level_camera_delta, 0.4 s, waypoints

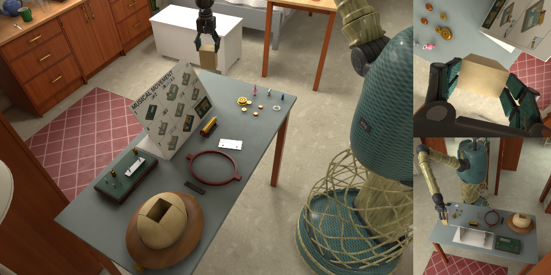R -49 753 1316, -1 100 0, -96 -1 27, 79. Camera 1838, -5 72 69, 100 7 0

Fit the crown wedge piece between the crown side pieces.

R480455361500470500486
